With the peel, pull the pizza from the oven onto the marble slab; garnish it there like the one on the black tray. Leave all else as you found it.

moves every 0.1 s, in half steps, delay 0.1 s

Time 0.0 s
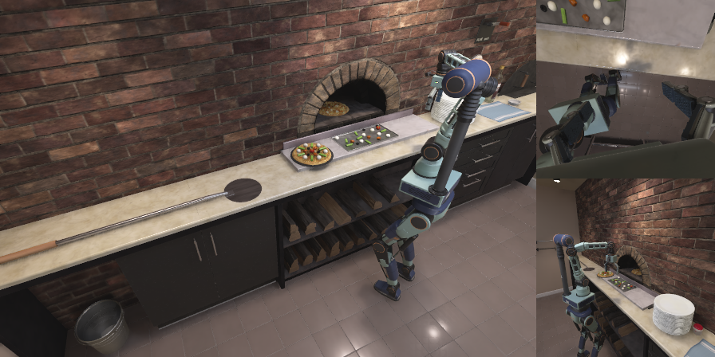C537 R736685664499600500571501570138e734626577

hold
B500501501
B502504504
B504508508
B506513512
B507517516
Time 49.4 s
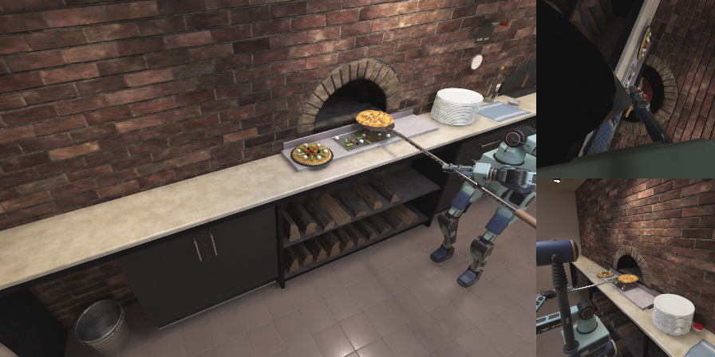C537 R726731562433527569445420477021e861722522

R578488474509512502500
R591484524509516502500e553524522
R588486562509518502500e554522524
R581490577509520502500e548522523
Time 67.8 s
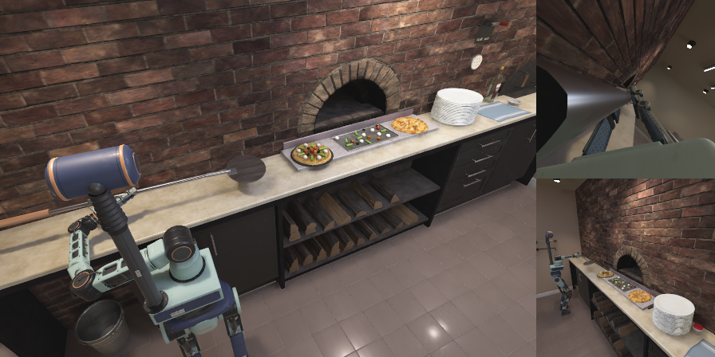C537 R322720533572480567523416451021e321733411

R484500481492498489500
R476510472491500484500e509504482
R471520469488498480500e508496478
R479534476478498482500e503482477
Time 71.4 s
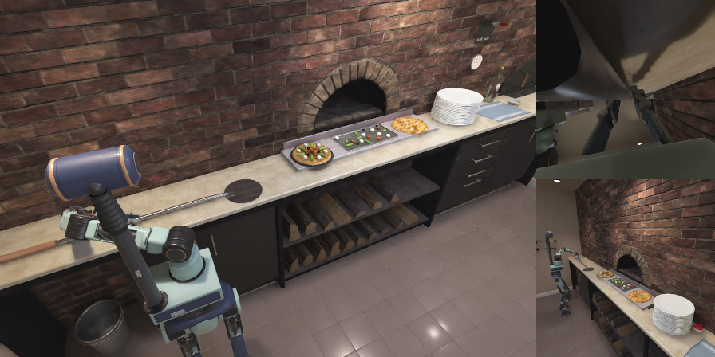C537 R315756525582546535461500592026e317689444

hold
hold
hold
R500500500500500500524
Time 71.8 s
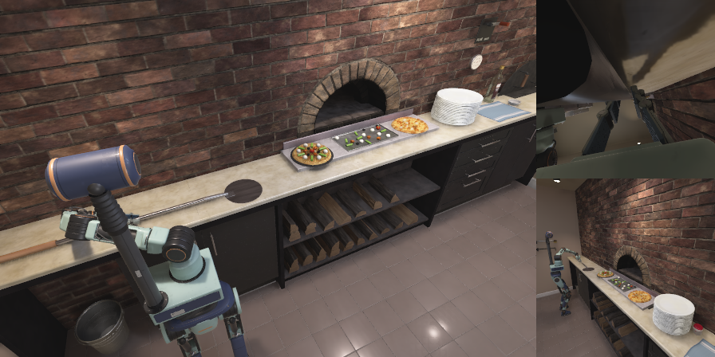C537 R315756525581546535460500592026e317689444

hold
hold
hold
hold
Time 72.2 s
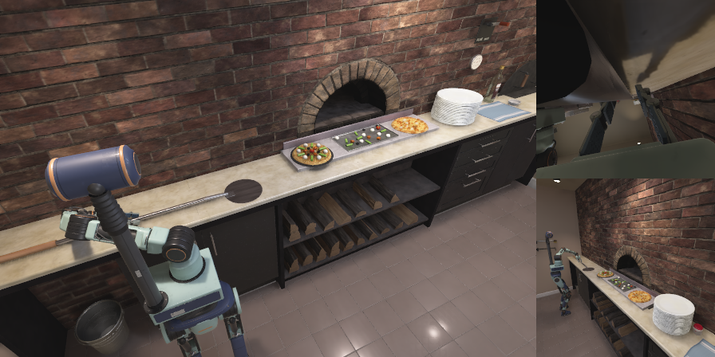C537 R315756525581546535460500592050e317689444

hold
hold
hold
R500490500
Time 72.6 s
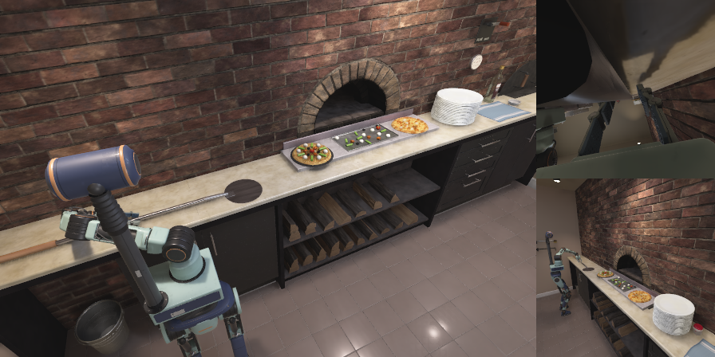C537 R315756525581546535460500592050e317689444

R500474500
R502456502501504504500
R503446505504510507500
R508446509505516513540
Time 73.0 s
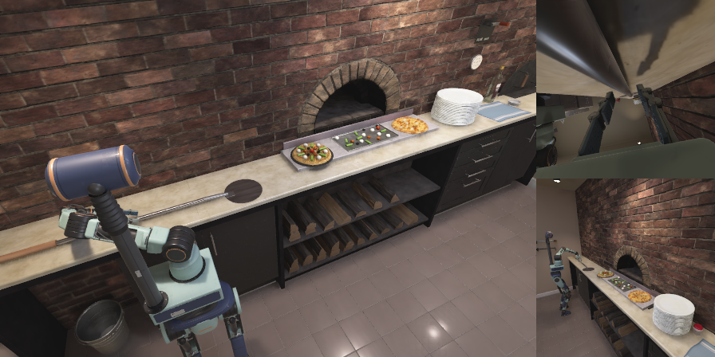C537 R316749525581547534462498593050e318684445

R508456511508522517540
R511464512508528521540e511478526
R511468514508528521540
R513470514509528523540
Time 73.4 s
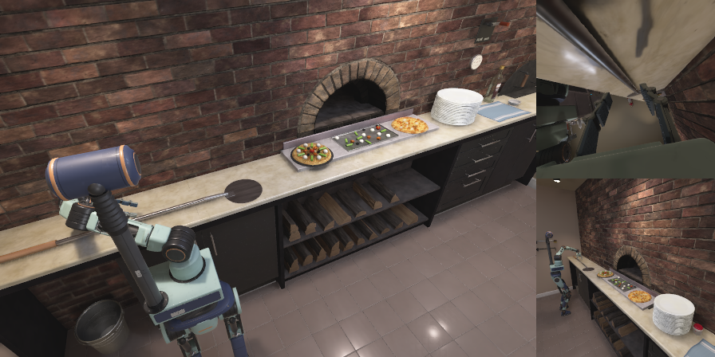C537 R318740527579557523480489597077e321678450

R513474514509528523540
R514476518508528521540
R514478520508528521500
R514480520508528521500
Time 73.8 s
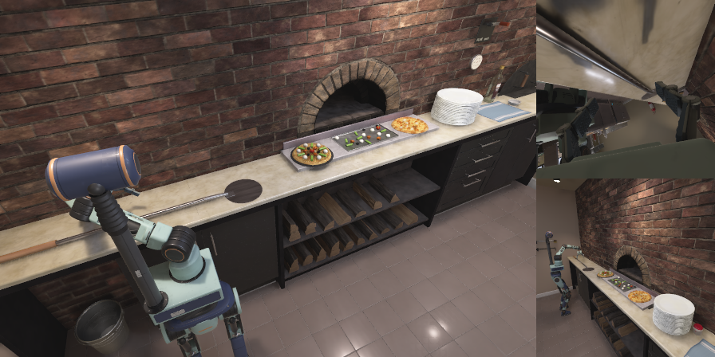C537 R321734531572568511503481598133e325671456

R516482519509528523500
R516484517509526523500
R516484519508528521500
R516484519508528521500
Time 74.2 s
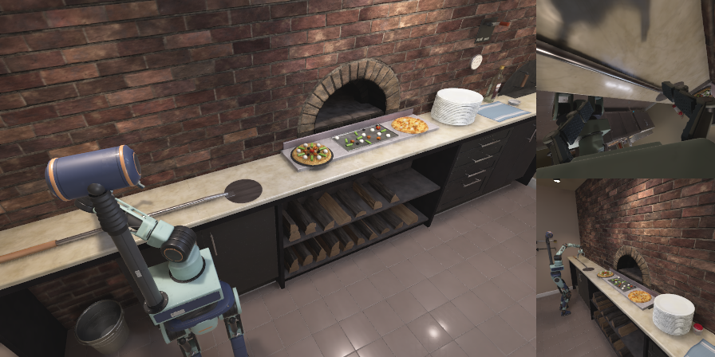C537 R324730535561579501527477594138e330665461

R515484522510526520500
R516484519511526522500
R514484520509528523500e522474508
R515484522508528521500
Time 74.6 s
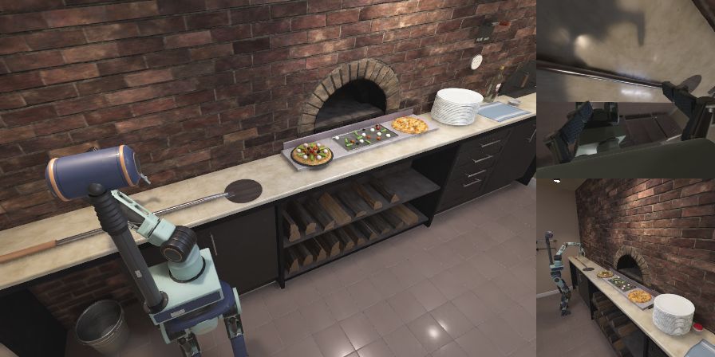C537 R327727539547588496550477584138e335659464

R515484522508528521500
R516484519509526523500
R517482521509526523500
R517482521508528521500
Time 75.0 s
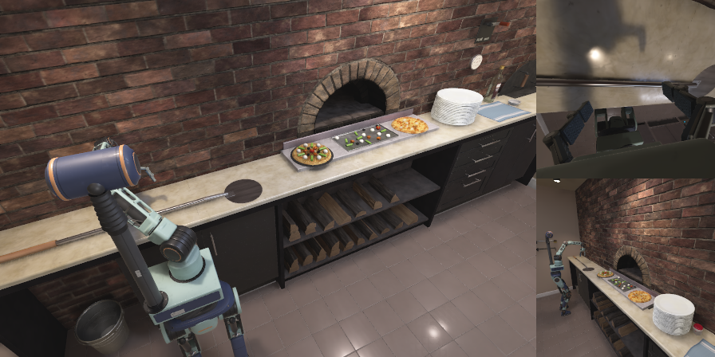C537 R331723543531595494570482570138e341653466

R517482523508528521500
R517480523510526520500
R519480525511526522500
R517480523508524521500
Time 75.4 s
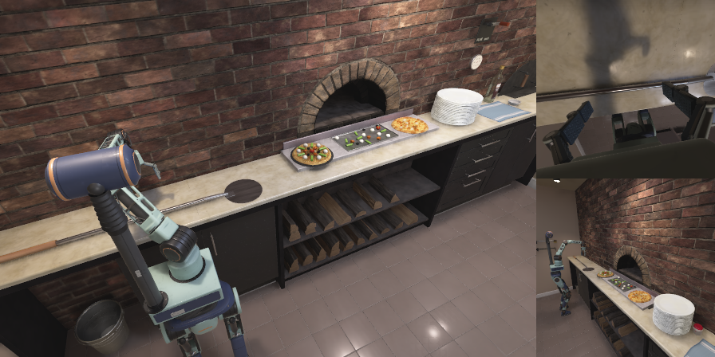C537 R335719549514599496585490552138e348647466

R517484521508522517500
R514488518505518513500e512490500
R509490513504512509500
R504494507503506504500
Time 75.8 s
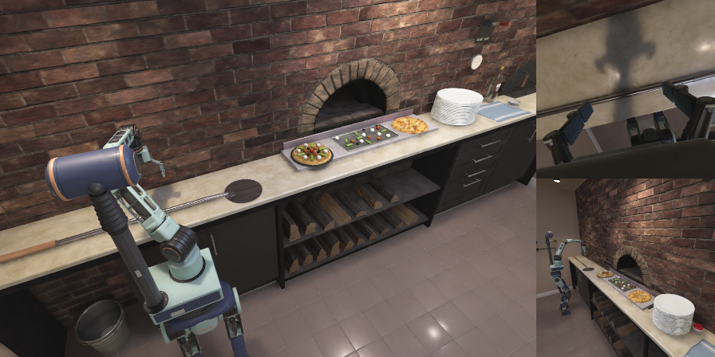C537 R338716553501600499592499538138e351644466

hold
R500498500500500500500
hold
hold
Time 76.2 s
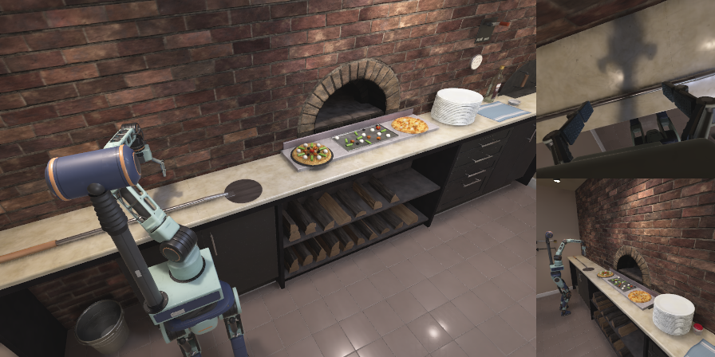C537 R338715553500600500593500537138e351644466

B500499499
B501496496
B502493491
R502502502 B503489486
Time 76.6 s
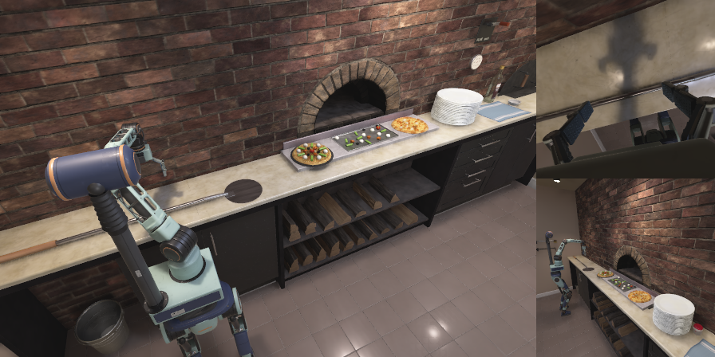C537 R340715554500600500593500536138e353644468

B503485482
B504481478
B505477473
B506474469
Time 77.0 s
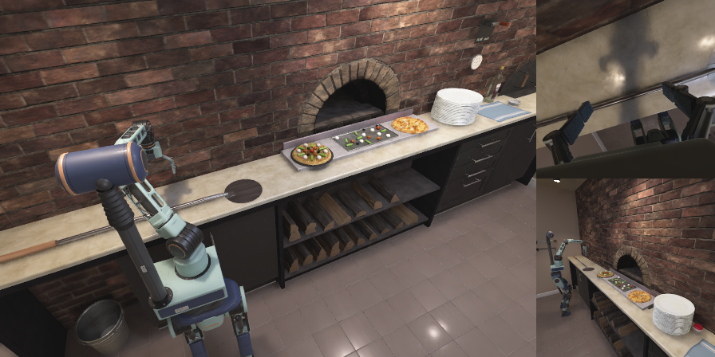C537 R354715562500600500595500530138e362644476

B506472466
B507470464
B507467460
B507465458
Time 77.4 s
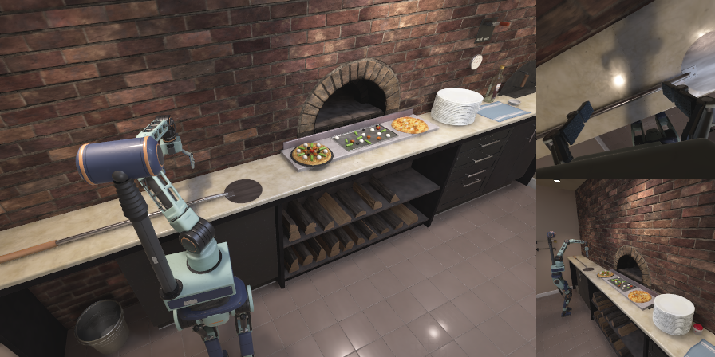C537 R379715574500600500598500520138e379644488

B508464456
B508462455
B508461454
B508461454
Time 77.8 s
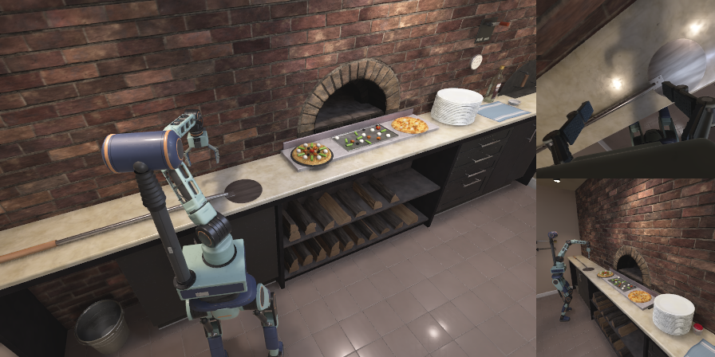C537 R412715586500600500600500507138e401644500

B508462454
B508462454
B508463456
B507465457
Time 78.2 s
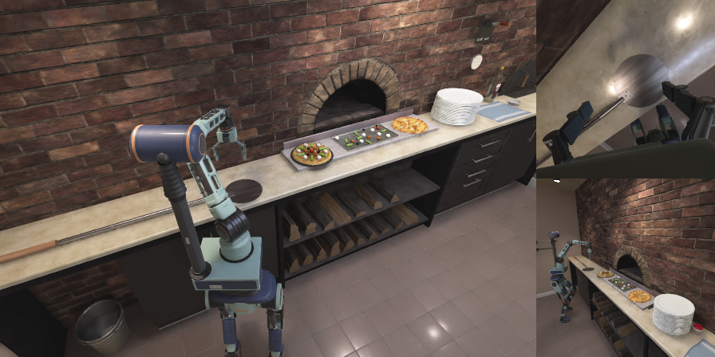C537 R448715593500600500600500493138e425644510

B507466459
B507468461
B507470464
B506473468
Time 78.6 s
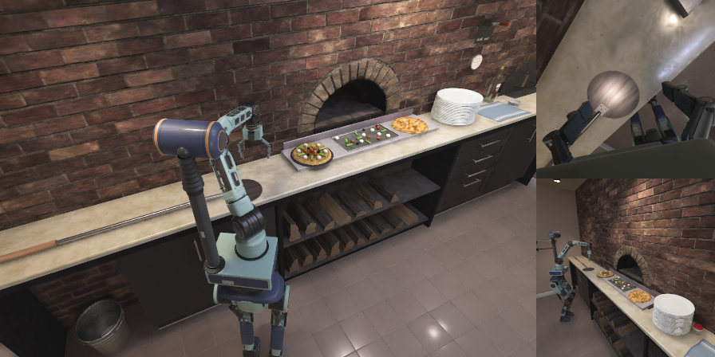C537 R480715594500600500598500480138e446644515

B505476471
B504479475
B504483479
B503487484
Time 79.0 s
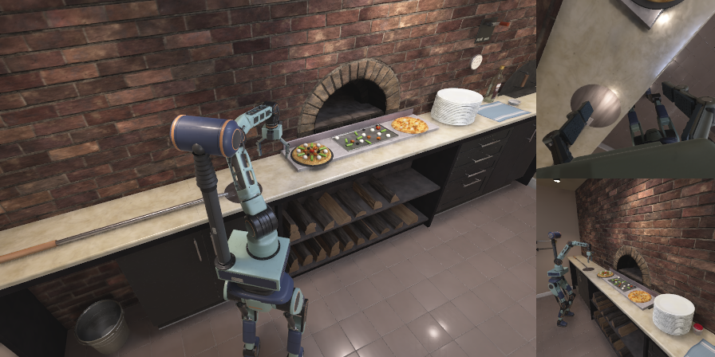C537 R502715593500600500596500472138e460644517

B503490488
B502494493
B501498496
B504497493
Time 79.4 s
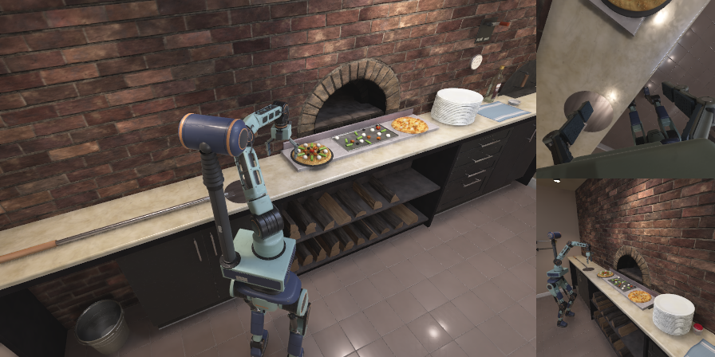C537 R511715593500600500595500469138e465644517

B511492484
B519485473
B525479461
B531474452
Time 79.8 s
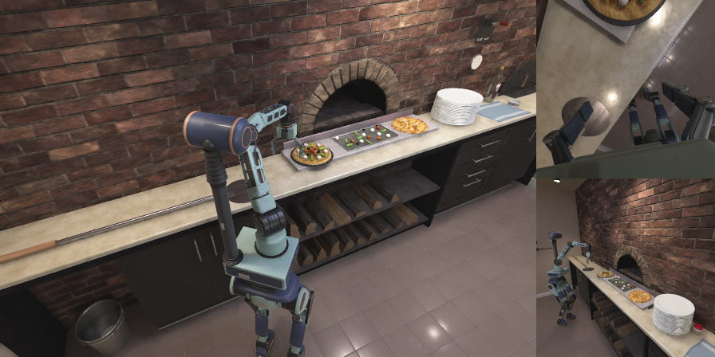C537 R524715595500600500593499463138e477644524

B536470444
B540467437
B543464433
B545462429
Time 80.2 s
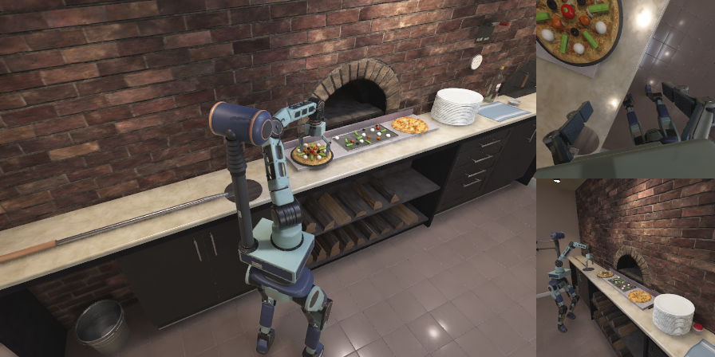C537 R566715597500600500585500448138e509644535

B546461428
B545461429
B543462431
B541465434
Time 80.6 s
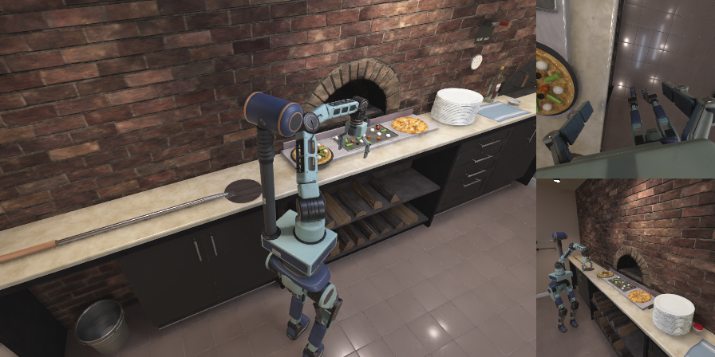C537 R618715589500600500572500430138e548644541

B538468439
B534472447
B529476455
B523482464
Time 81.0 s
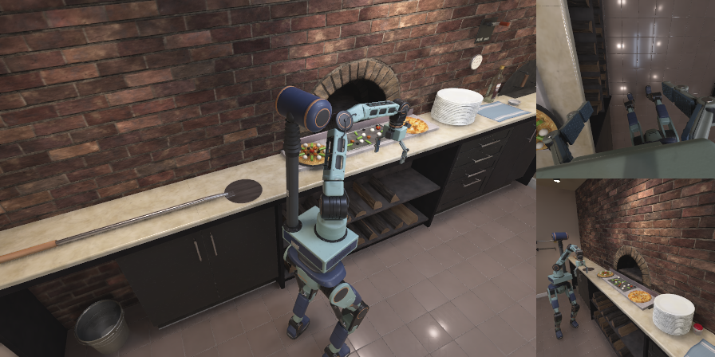C537 R657715574500600500558500419138e579644540

B516488475
R496498501 B509493487
B506497496
B514498500
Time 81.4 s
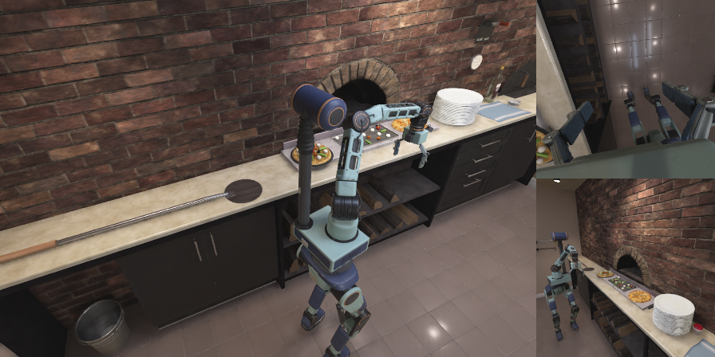C537 R671715567499600500553500415138e588644539

B529496501
B543493500
B550491499
B548491500
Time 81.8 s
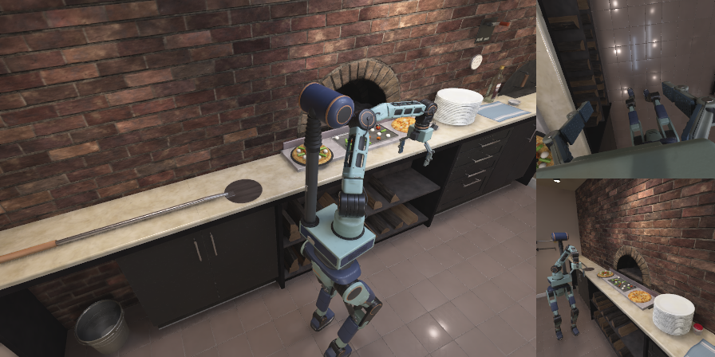C537 R684715573500600500553500415138e603644545

B540492500
B526495500
B511498501
B506498507
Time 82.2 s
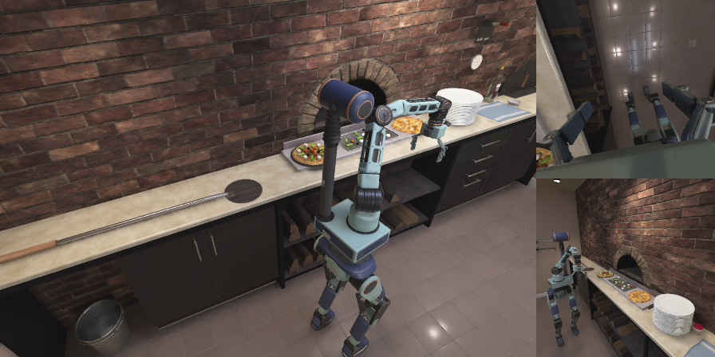C537 R699716579500600500553500415138e615644550

B512496518
B525492531
B535489542
B544486552
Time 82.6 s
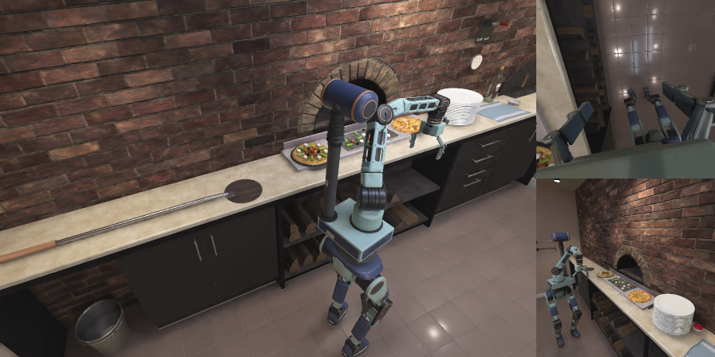C537 R699715587500600500559500419138e619644554

B551485562
B556484568
B560483573
B562483575
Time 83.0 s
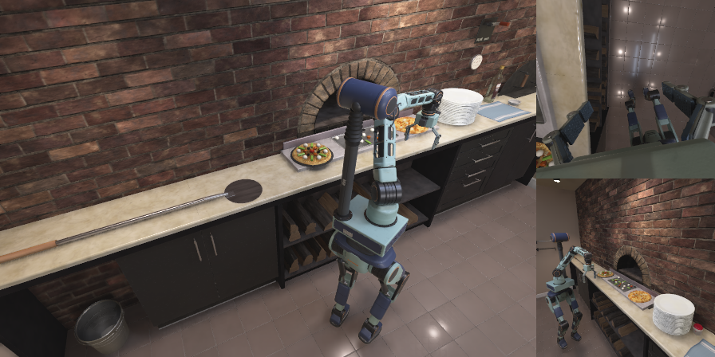C537 R701715614500600500573500432138e629644566

B563483577
B561483574
B558483571
B553485565
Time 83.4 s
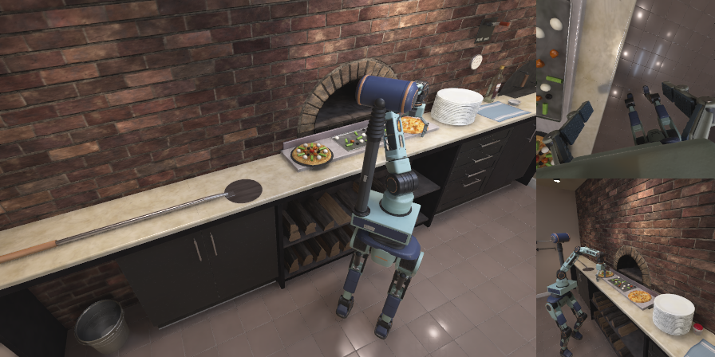C537 R696715645500600500587500450138e637644582

B547487557
B539489548
B531490538
B521493526
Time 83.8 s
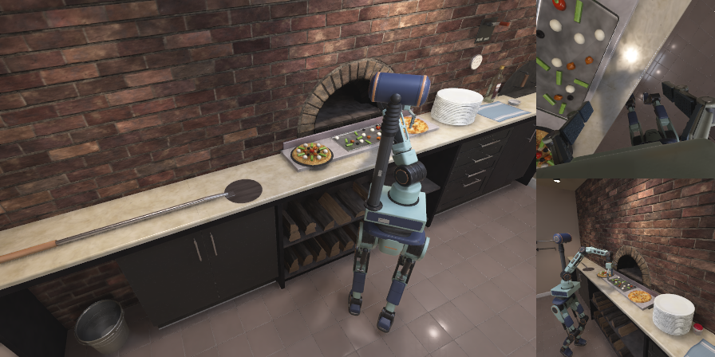C537 R688715667500600499594500465138e640644594

B511496514
B503498505
B501496504
B504492510
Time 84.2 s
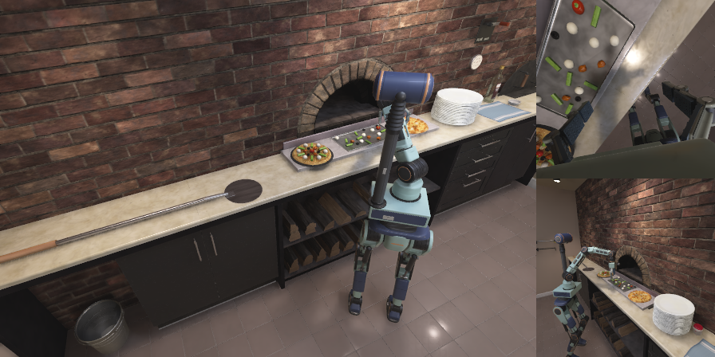C537 R686715671500600499595500469138e641644596

B508488517
B511484522
B513480527
B515476533
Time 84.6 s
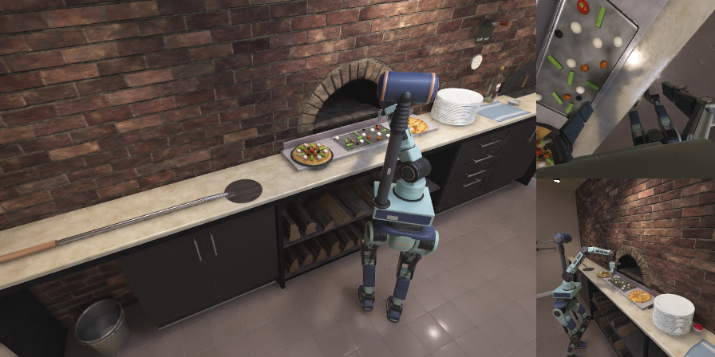C537 R685715674500600500597500474138e645644596

B517474537
B519471541
B520469543
B521467546
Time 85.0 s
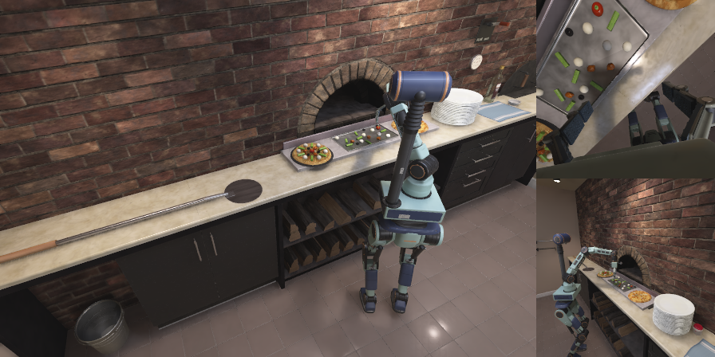C537 R682715680500600500599500486138e651644598

B523465549
B524464551
B524464551
B524463552
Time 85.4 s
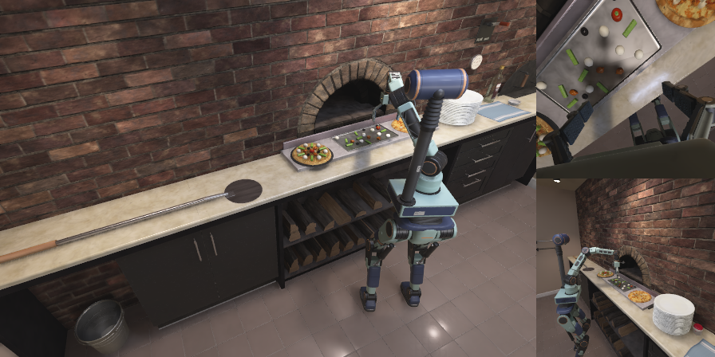C537 R678715687500600500600500501138e660644601

B524464551
B524464551
B523466548
B521467546
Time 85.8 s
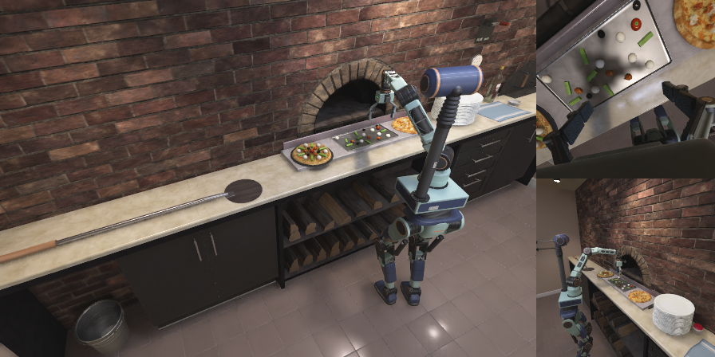C537 R672715693500600500599500516138e667644606

B520469543
B518472541
B517474537
B514478531
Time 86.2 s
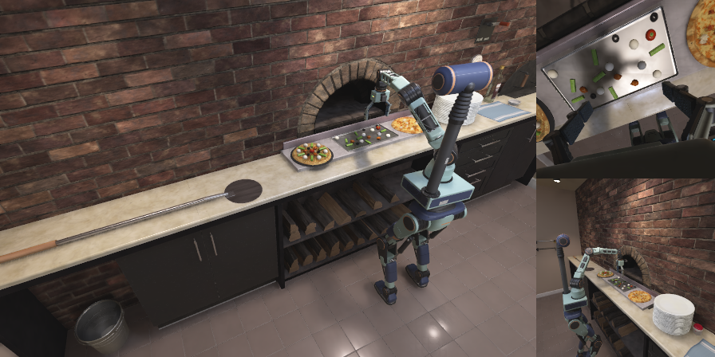C537 R667715698500600500596500529138e673644610

B512481527
B510485521
B507488516
B504492511
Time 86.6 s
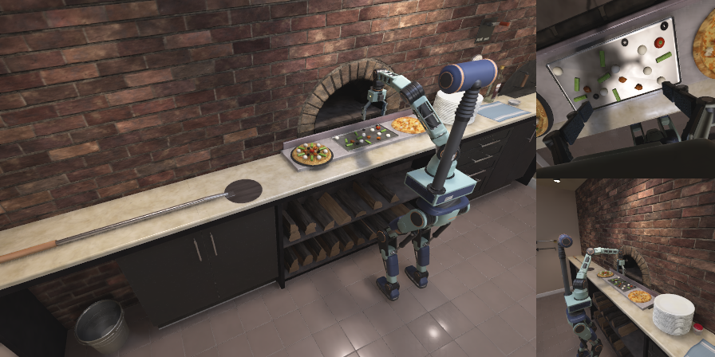C537 R663715700500600500593500536138e676644613

hold
hold
hold
hold
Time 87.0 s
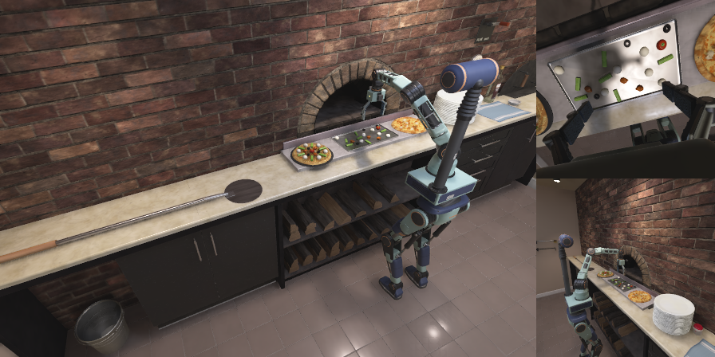C537 R663715700500600500593500537138e676644613

hold
R511510512500500500460
R522522526500500500460
R536538546500500500460
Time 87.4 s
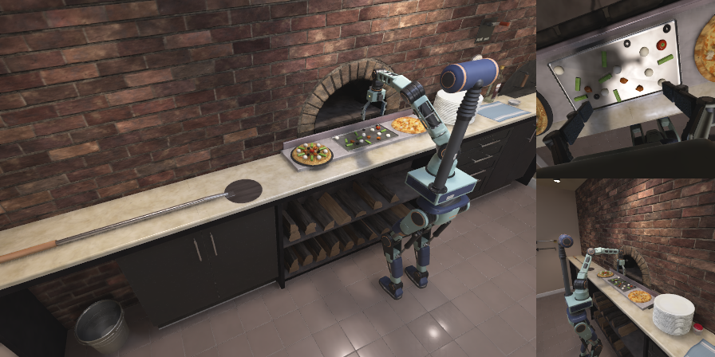C537 R664717702500600500593500537134e676645616

R547548560500498500460
R557556568500498500460
R559558572500498502460e506538568
R557558570500498502460
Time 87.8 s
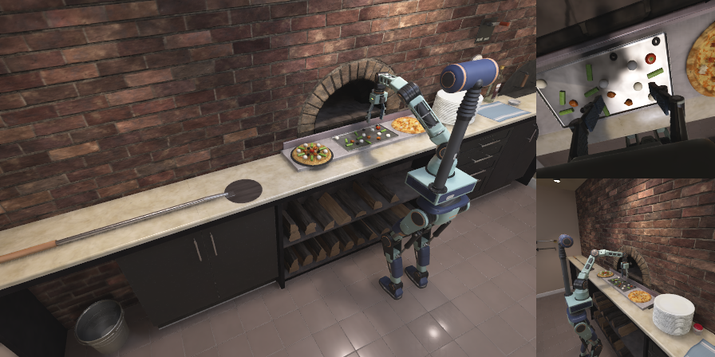C537 R675727715500600499592500538082e677652629

R552554567502498500468
R544542554
R530530537
R516516517
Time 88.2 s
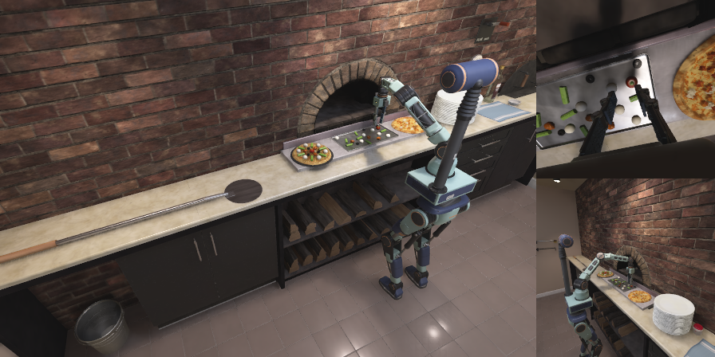C537 R686738728500600499592500539042e680659641

R505504505
hold
hold
R502516502
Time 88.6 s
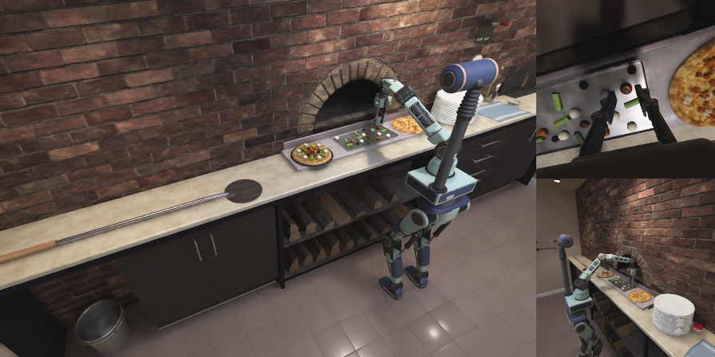C537 R687739729500600500592500539042e681659642

R502530502
R502536502
R502530500
R502518500
